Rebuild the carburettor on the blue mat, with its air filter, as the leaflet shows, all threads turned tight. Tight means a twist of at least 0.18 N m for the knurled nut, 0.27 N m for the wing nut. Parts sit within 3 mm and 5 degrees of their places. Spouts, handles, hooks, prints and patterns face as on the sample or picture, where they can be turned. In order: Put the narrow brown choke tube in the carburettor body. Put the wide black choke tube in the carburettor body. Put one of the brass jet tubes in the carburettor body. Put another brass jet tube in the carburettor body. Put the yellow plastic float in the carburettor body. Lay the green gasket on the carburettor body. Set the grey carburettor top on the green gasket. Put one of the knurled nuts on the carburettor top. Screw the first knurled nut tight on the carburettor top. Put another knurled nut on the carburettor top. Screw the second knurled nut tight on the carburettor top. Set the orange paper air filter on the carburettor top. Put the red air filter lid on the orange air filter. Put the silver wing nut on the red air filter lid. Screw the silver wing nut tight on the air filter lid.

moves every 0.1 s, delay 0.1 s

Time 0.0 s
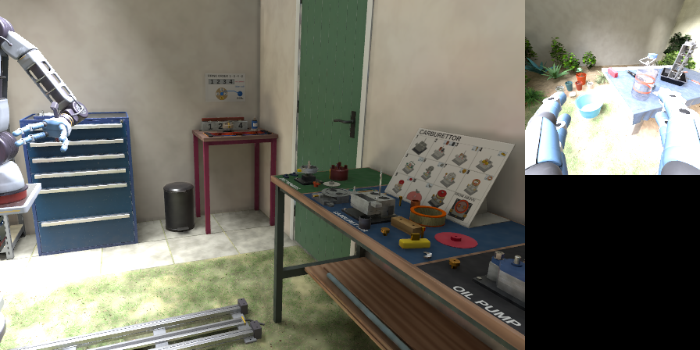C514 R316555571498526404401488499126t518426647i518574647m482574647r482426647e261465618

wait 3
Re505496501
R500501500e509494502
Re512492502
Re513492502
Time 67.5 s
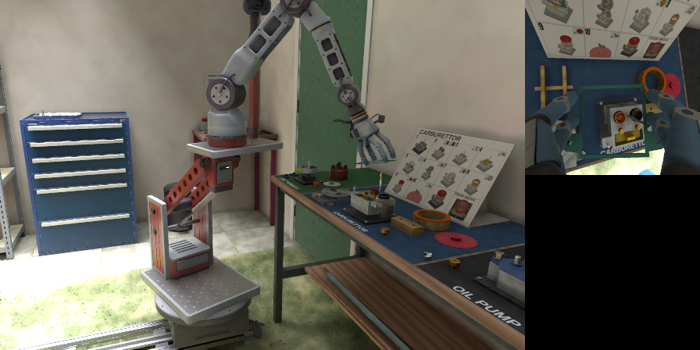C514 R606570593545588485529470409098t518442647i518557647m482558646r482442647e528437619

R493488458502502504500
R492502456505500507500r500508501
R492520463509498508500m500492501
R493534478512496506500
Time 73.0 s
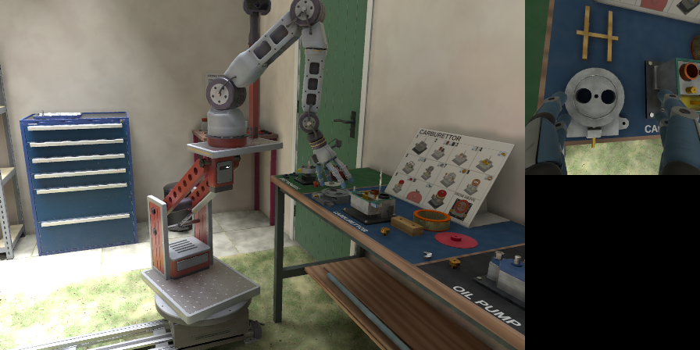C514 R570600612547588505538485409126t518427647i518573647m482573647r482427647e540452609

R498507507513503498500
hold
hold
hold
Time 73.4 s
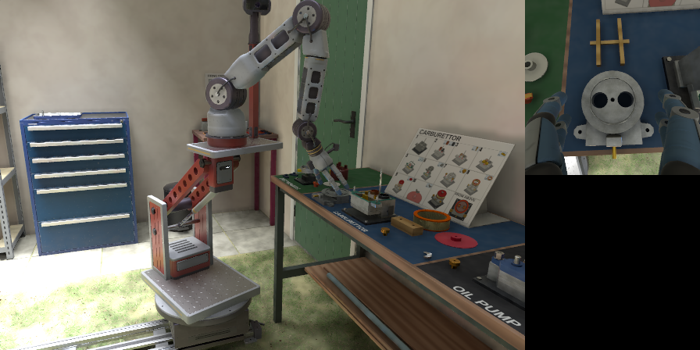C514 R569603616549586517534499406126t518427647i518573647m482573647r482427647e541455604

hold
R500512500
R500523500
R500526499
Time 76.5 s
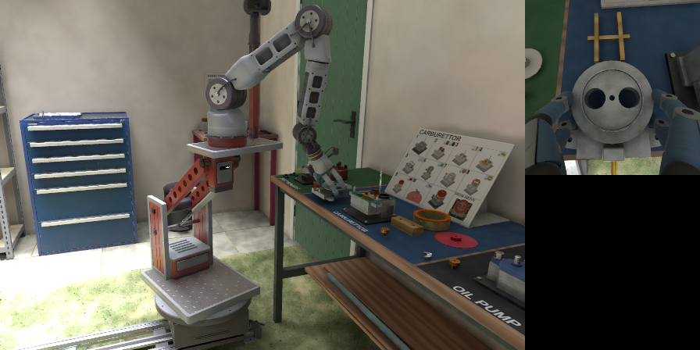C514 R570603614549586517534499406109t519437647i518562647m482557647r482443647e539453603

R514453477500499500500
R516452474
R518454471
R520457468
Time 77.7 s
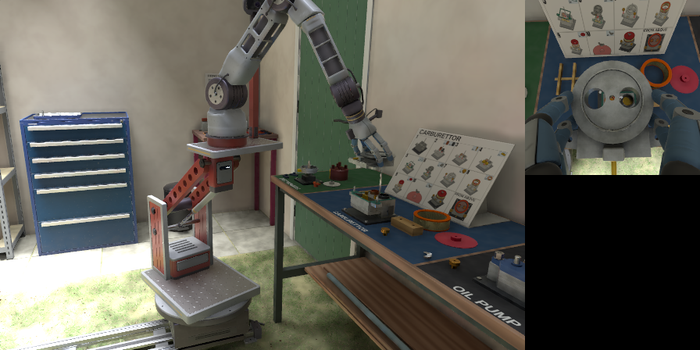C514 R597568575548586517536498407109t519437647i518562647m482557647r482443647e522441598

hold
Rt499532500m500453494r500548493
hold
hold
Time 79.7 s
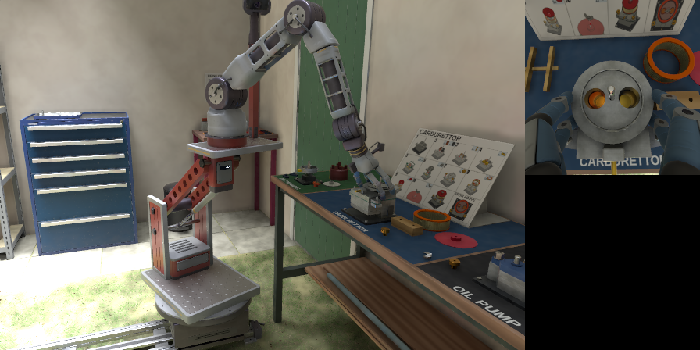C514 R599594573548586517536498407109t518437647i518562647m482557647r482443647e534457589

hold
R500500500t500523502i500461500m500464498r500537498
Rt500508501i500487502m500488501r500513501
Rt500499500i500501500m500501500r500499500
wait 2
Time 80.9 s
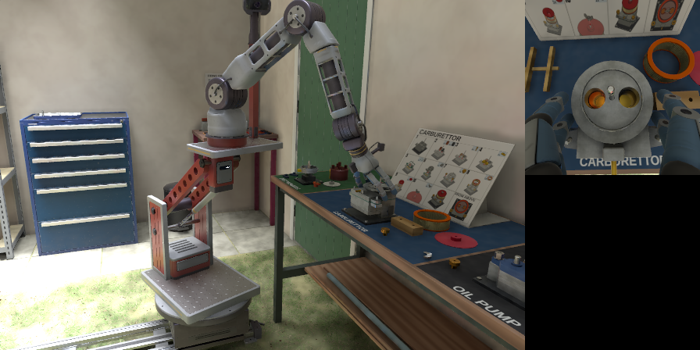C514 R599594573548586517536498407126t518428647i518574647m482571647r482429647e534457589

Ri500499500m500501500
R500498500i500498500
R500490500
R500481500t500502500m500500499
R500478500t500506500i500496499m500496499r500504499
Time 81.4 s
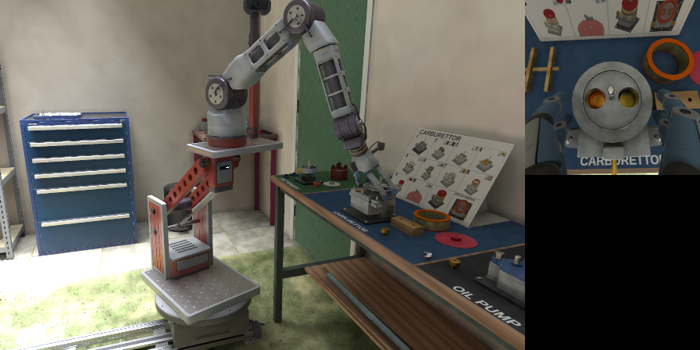C514 R599591573549586517536498407126t518429647i518571647m482571647r482429647e532454590

R500482500t500509500i500493500m500493500r500508500
R500489500t500510500i500491500m500491500r500510500
Rt500509500i500490500m500490500r500510500
Rt500506500i500490500m500489500r500511500
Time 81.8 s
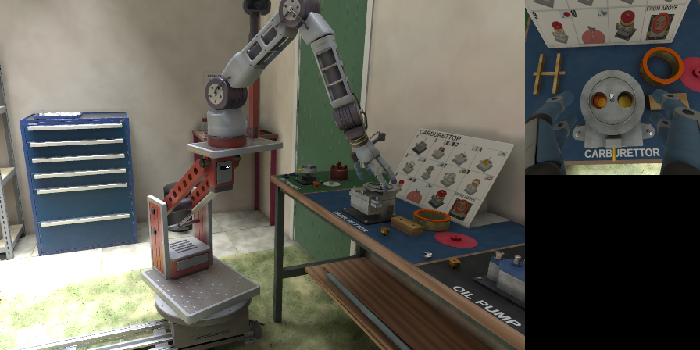C514 R599585573548586517536498407107t518440647i518563647m482562647r482438647e530451592

Rt500505500i500489500m500489500r500511500
Rt500505500i500489500m500489500r500511500
Rt500506500i500489500m500489500r500511500
Rt500507500i500489500m500489500r500511500
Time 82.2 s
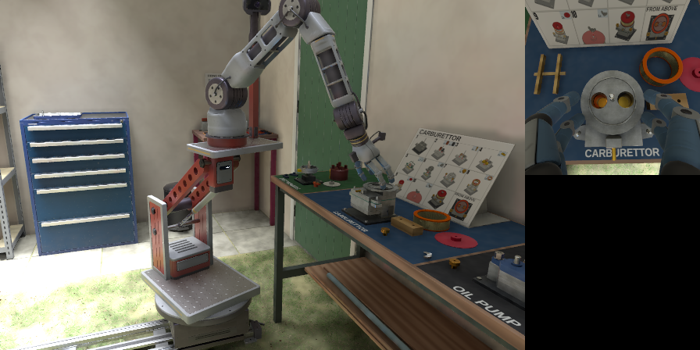C514 R599585573548586517536498407086t518447647i518549647m482549647r482452647e530451592

Rt500508500i500489500m500489500r500511500
Rt500508500i500489500m500489500r500511500
Rt500508500i500488500m500489500r500512500
Rt500508500i500489500m500494500r500505500
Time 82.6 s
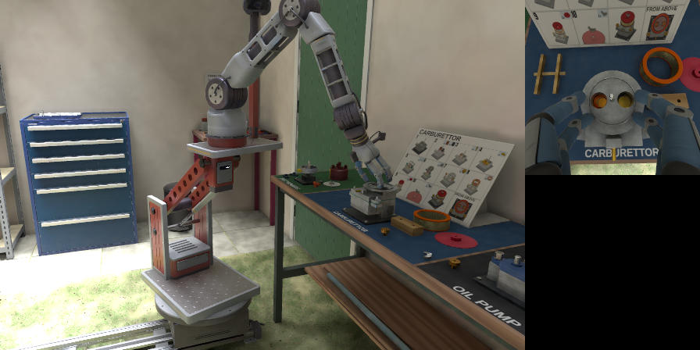C514 R599585573548586517536498407063t518457647i518536647m482535647r482465647e530451592

Rt500509500i500495500m500495500r500505500
Rt500510500i500496500m500495500r500504500
Rt500501499i500497499m500497499r500503499
Rt500510497i500483495m500483495r500518495
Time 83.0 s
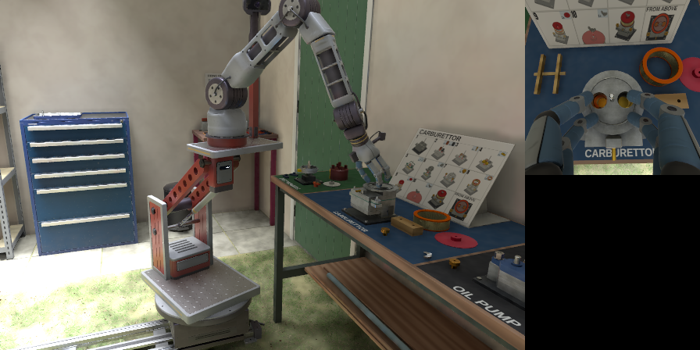C514 R599585573548586517536498407043t518468647i518528647m482528647r482472647e530451592

R499499498t500503500i500498500m500498500r500502500
R494493486t500505501i500499501m500498501r500502501
R489487475498501500500t500502501i500501502m500500502r500499502
R488488473494505498500t500504501
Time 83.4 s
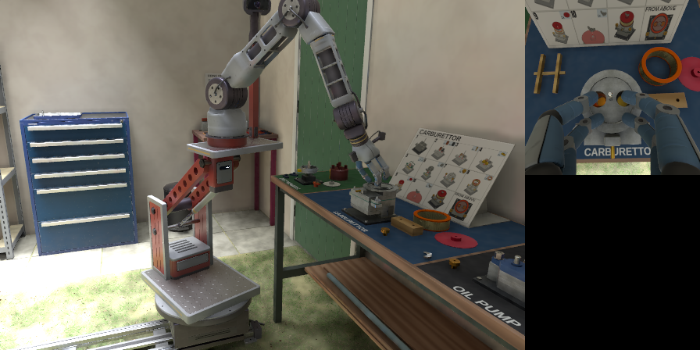C514 R597583569549586517536498407033t518473646i518522646m482523646r482478646e527450590

R490493479490508497500t500505500
R492497484487510500500t500505500
R492498486486510503500t500506498i500491497m500491497r500509497
R493498487486509506500t500501500i500499500m500499500r500501500
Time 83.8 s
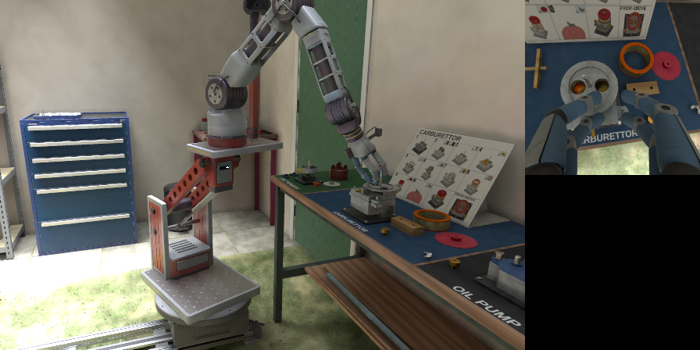C514 R593580560551586498525483404025t518479647i518520646m482520646r482480647e524445593

R494499487488509508500i500502501m500502501r500498501
R496499490491507507500t500499501
R497499492494505505500
R497500495496504505500
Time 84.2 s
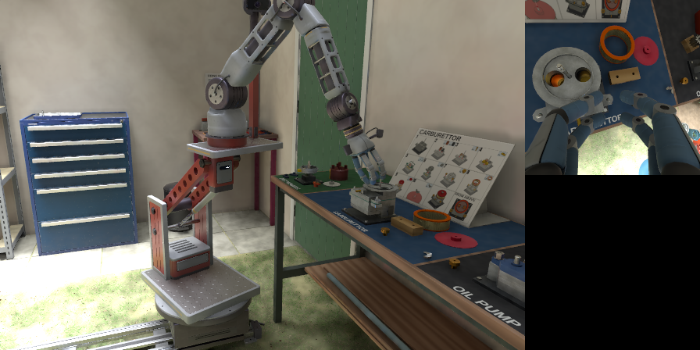C514 R591580555542589480516471406024t518480647i518520647m482519647r482480647e525444597

R497501497497504505500
R497500495496504504500
R498499489494505504500
R497499486491507506500
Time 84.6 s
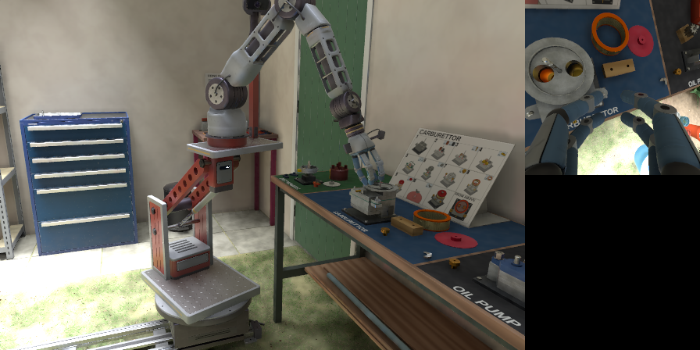C514 R589580552534590473513467406024t518480647i518520647m482520647r482480647e527444598

R496500484490509509500
R495501483492511511500
R494502483497512512500
R496503484502511512500
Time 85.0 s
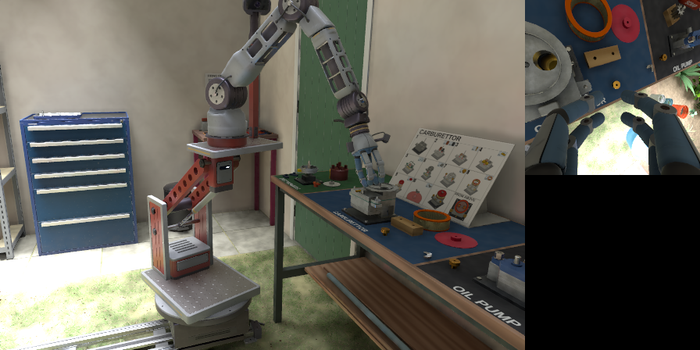C514 R587580545518589459505457410024t518480647i518520647m482520647r482480647e531447599

R497504485507511511500
R498505486513511508500
R499505486518511505500
R500508485524511500500
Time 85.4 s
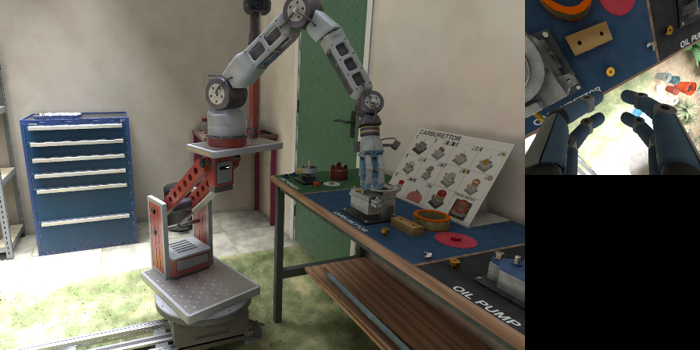C514 R585582539499595470496470405024t518480647i518520647m482520647r482480647e533454593

R501511485526509496500
R507520482519505495500
R515533480
R520541484
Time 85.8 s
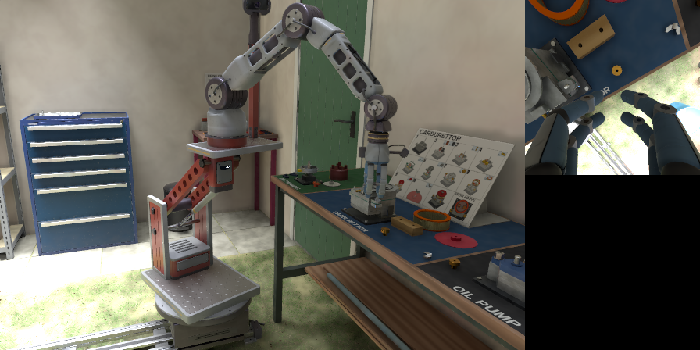C514 R587588533500600499485499401024t518480647i518520647m482520647r482480647e534467580

R522539490
R519530495
R513521497
R506510499
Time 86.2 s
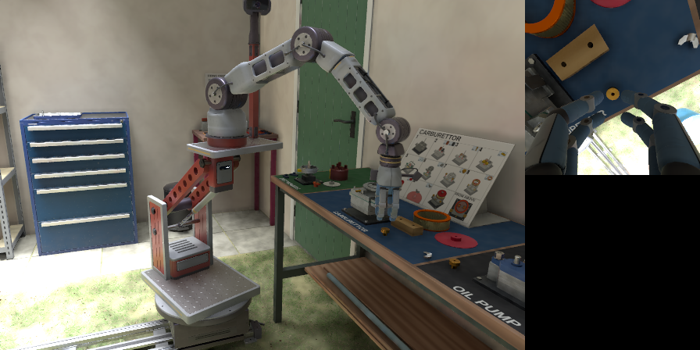C514 R595603529500600500485500401024t518480647i518520647m482520647r482480647e540482577

hold
R500500500
hold
R500501500
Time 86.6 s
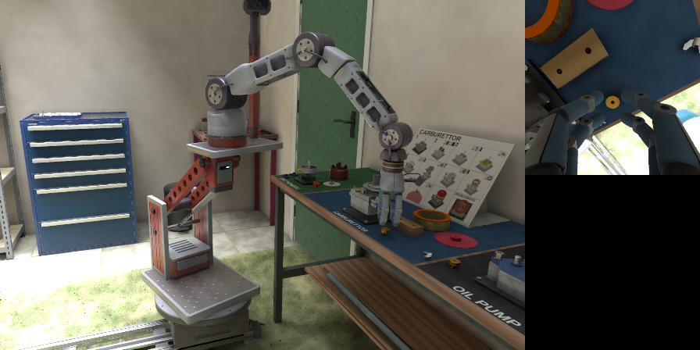C514 R596605529500600499485499401024t518480647i518520647m482520647r482480647e541482577

R498507500
R496515500
R496519500
R498516500
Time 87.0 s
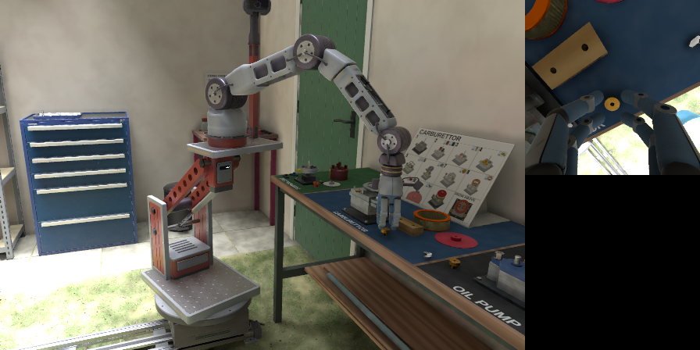C514 R595610529500600499485500401024t518480647i518520647m482520647r482480647e541485576

R499510500
R500503500500501500500
R500500500
Rt500502500i500498500m500498500r500502500
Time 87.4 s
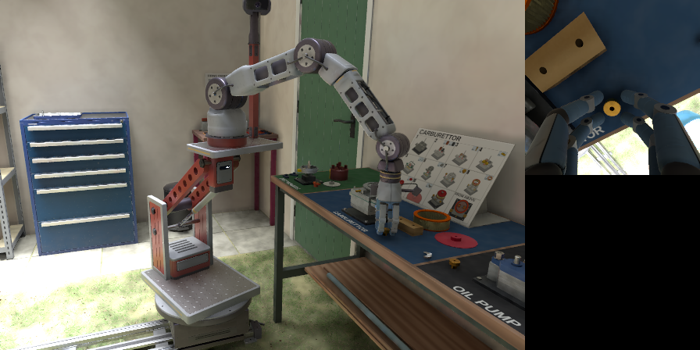C514 R595612529500600500484500401024t518480647i518520647m482520647r482480647e542487575

Rt500505500i500494500m500495500r500506500
Rt500505500m500494500
Rt500505500i500494500m500494500r500506500
Rt500505500i500494500m500494500r500506500
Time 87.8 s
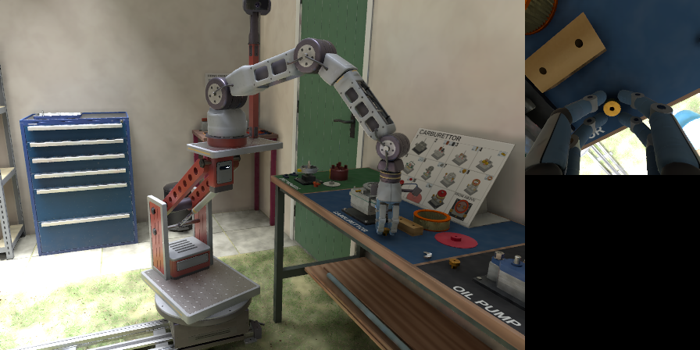C514 R595612529500600500484500401013t518486647i518514647m482514647r482486647e542487575

Rt500505500i500494500m500494500r500506500
Rt500505500i500494500m500494500r500506500
Rt500505500i500494500m500494500r500506500
Rt500505500i500495500m500495500r500505500
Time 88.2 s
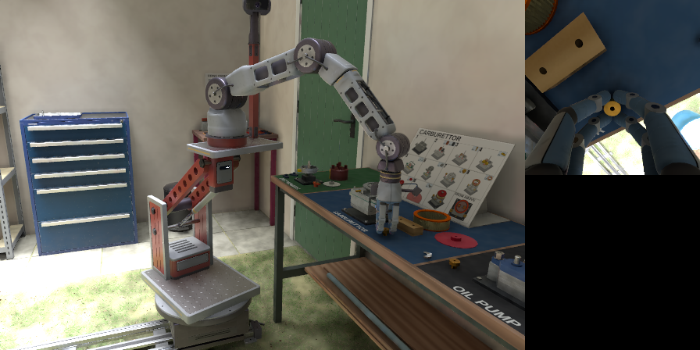C514 R595612529500600500484500401000t518492647i518508647m482508647r482492647e542487575

Rt500508497i500489495m500488495r500512495
Rt500516492i500476487m500476487r500524487
Rt500523486i500467478m500467478r500533478
Rm500467479
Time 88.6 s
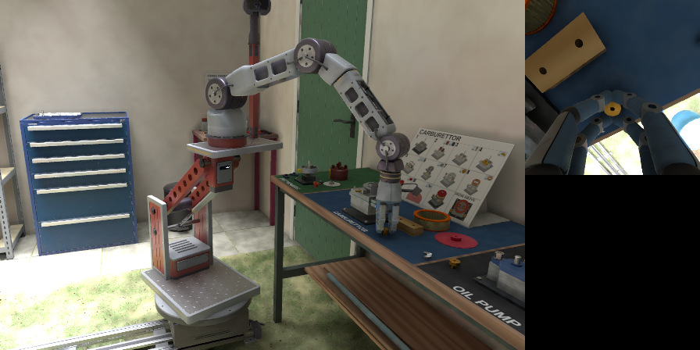C514 R595612529500600500484500401000t519495646i518505646m482505647r482495647e542487575

R500495500m500468479r500532479
R500489500i500470480
R500486500
R500488500
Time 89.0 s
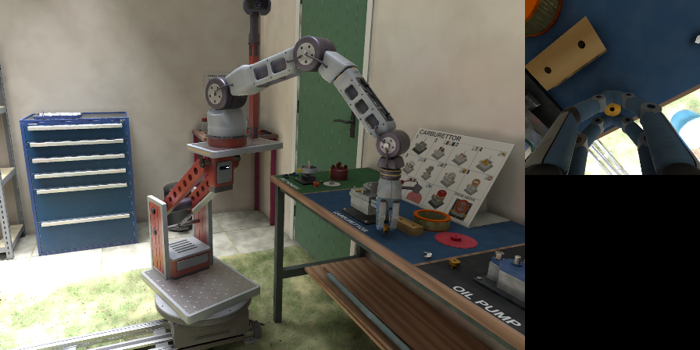C514 R595609529500600499484499401000t519497645i518503646m482503646r482497646e541484576

R500493500
R500497500
hold
hold
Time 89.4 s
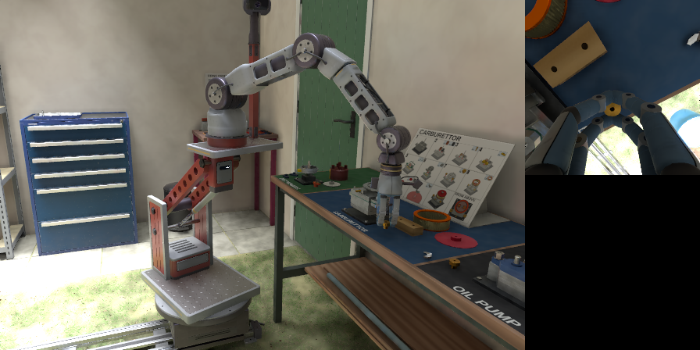C514 R595607529500600499484500401000t519497645i518503646m482503646r482496646e541483576

R495489509500491500500
R489478520500481500500
R486468529500473500500
R484468534500469500500
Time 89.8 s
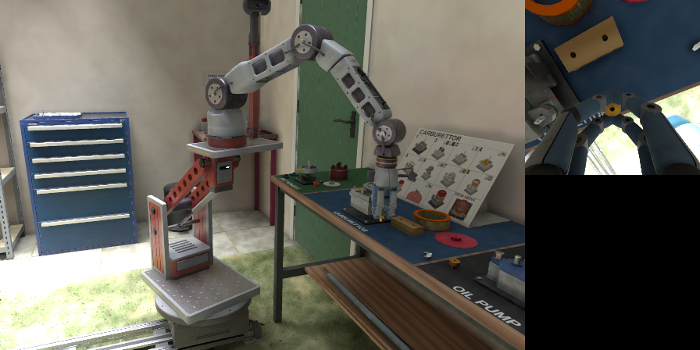C514 R591599536500600499508499400000t519497645i518503646m482503646r482497646e538472580

R484467538500468500500
R485470541500468501500
R487475544501469501500t499519489
R489481548501469501500
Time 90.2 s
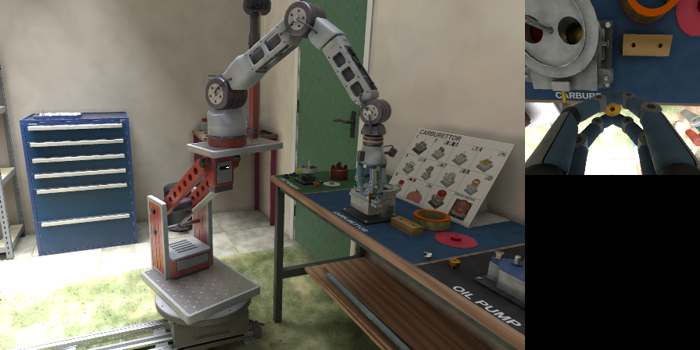C514 R585587553501600499552499414000t519497645i518504646m482503646r482496646e533455591

R493491550500467501500
R497499552500465500500
R500505550501466500500
R501508546501469500500
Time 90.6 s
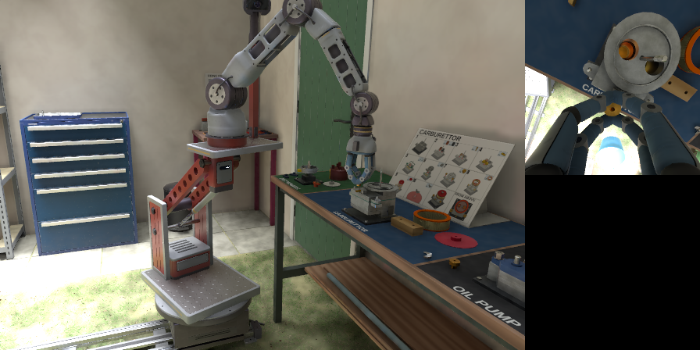C514 R583585574501600499586499449000t519497645i518504646m482503646r482497646e533448603

R502509536500476501500
R501506524500484500500
R501503512501492500500
hold
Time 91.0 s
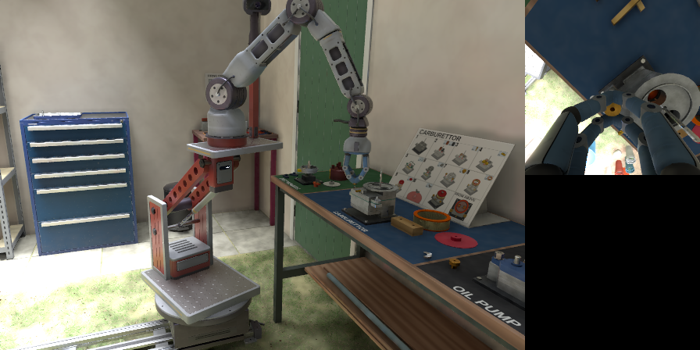C514 R583588585501600499596499473000t519497645i518503646m482503646r482497646e536447608

hold
hold
R500504499
R500508499
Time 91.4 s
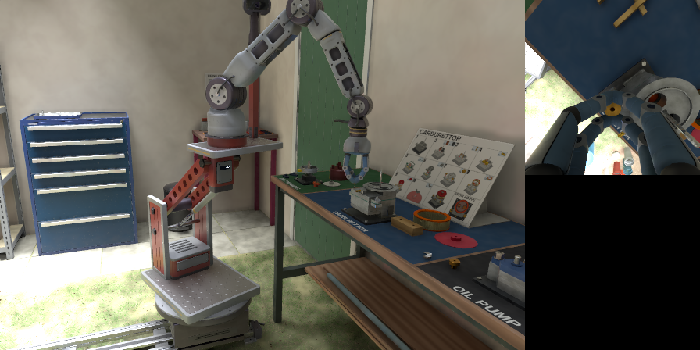C514 R583589585500600500596500473000t519497645i518504646m482503646r482497646e536448608

R500509499
R500508500
R500505500
hold
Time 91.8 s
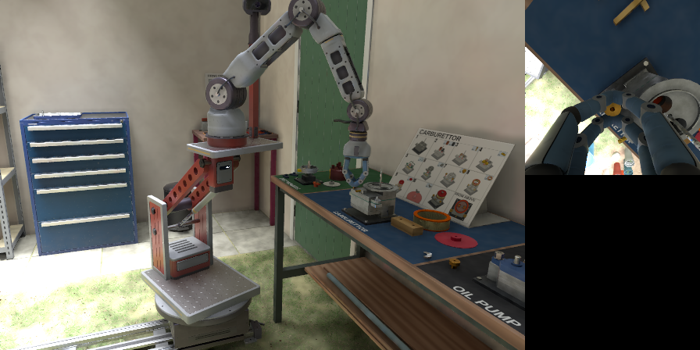C514 R583592585500600500596500473000t519497645i518504646m482503646r482496646e538450607

hold
R500500500500524500500
R500500500500549500500
R500500500500560500500
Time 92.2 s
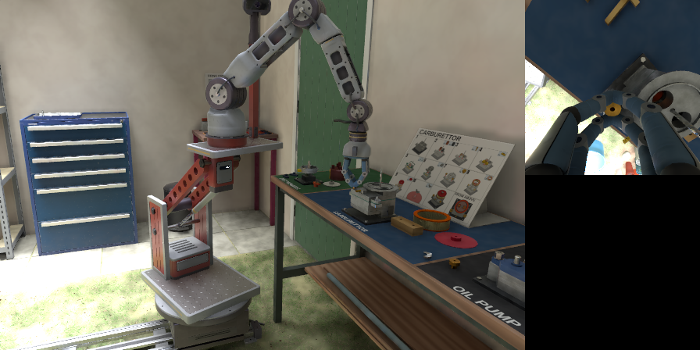C514 R583592585500600500582500443000t519497645i518504646m482503646r482497646e538450607

R500500500500561500500
R500500500500561500500
R500500500500561500500
R500500500500561500500
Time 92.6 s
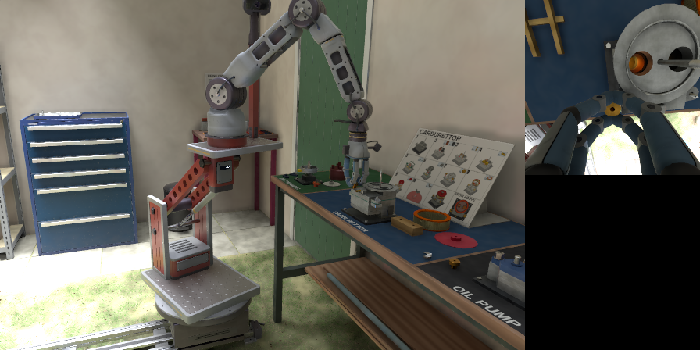C514 R583592585500600500508500400000t519497645i518504646m482503646r482497646e538450607

R500500500500561500500
R500500500500561500500
R500500500500562500500
R500500500500562500500
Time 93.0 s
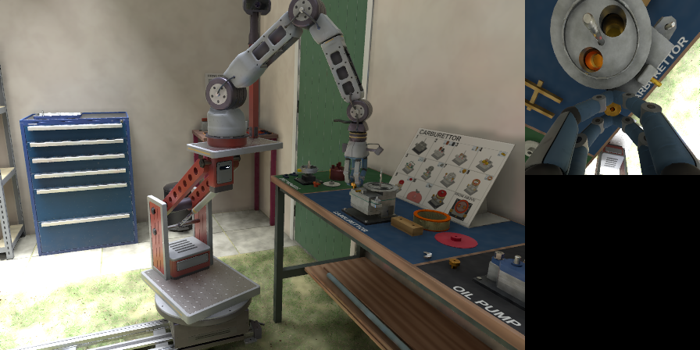C514 R583592585500600500428500431000t519497645i518504646m482503646r482497646e538450607

R500500500500561500500i500470480m500471481r500530481
R500500500500561500500t500512493i500479487m500479487r500521487
R500500500500553500500t500499498i500496496m500497496r500503496
R500497500500512500500t500490501i500509500m500510500r500490500
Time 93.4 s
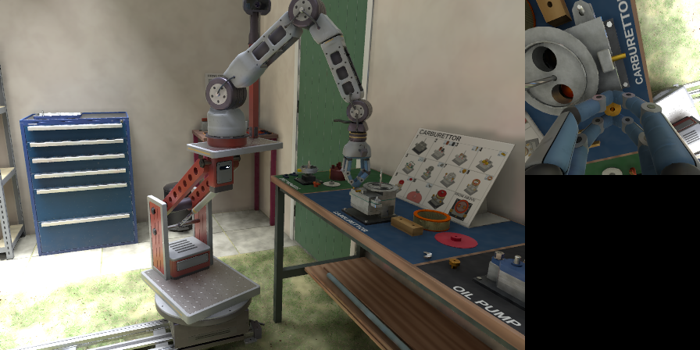C514 R583592585501600500400501508000t519496645i518503645m482503645r482497645e538450607

R500493500500467500500t499490501i500512501m500511501r500489501
R500492500500443500500t499491502i500512502m500512502r500488502
R500497500500438500500i500507501r500494501
R500500500500438500500t500499501i500502501m500502501r500498501
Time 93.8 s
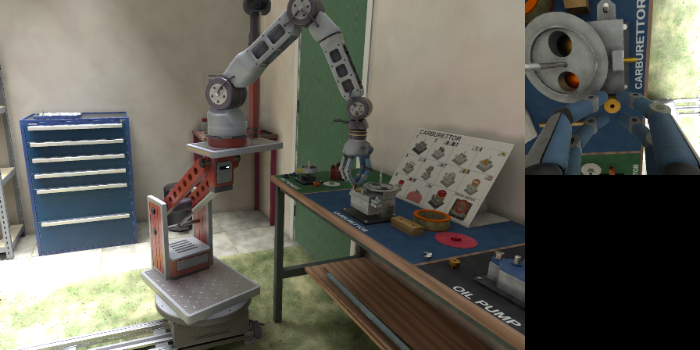C514 R583590585501600500416500446013t518485646i518515647m482515646r482485646e537448607

R500500500500438500500
R500500500500438500500i500499500m500499500r500501500
R500500500500437500500
R500500500500437500500
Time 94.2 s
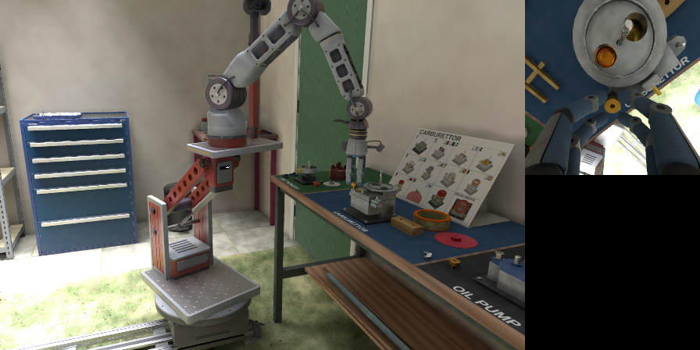C514 R583590585500600500489500401014t518485647i518515647m482515647r482485647e537448607

R500500500500438500500
R500500500500438500500
R500500500500438500500
R500500500500438500500
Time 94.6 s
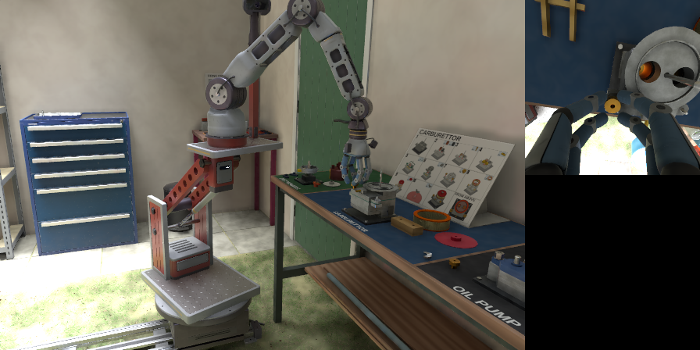C514 R583590585500600500571500430013t518485647i518515647m482515646r482485647e537448607

R500500500500438500500
R500500500500438500500
R500500500500438500500
R500500500500437500500
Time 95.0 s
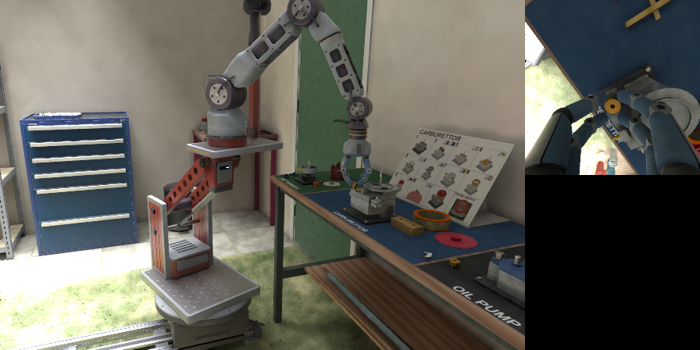C514 R583590585500600500599500512013t518485647i518515647m482515646r482485647e537448607

R500500500500437500500
R501500500500438500500
R501500500500438500500
R500500500500438500500
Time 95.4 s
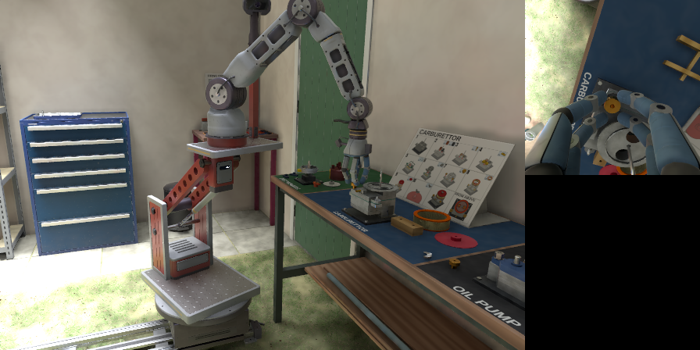C514 R583590585500600500552500585013t518485647i518515647m482515646r482485647e537449607

R500500500500438500500
R500500500500438500500
R500500500499437500500t500503500i500498500m500499500r500502500
R499504500499437500500t500506500i500494500m500495500r500505500
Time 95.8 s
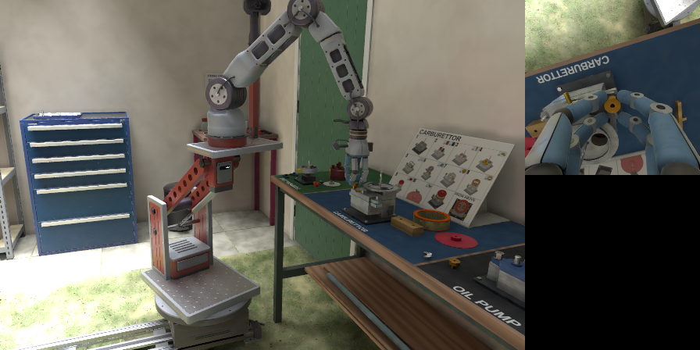C514 R583590585500600500466500594012t518486647i518514647m482515646r482486647e537448607

R500507500500446500500t500506500r500505500
R500506500500488500500t500506500i500494500m500495500r500505500
R500502500500533500500t500505500i500494500m500495500r500505500
R500500500500557500500i500495500m500495500r500505500
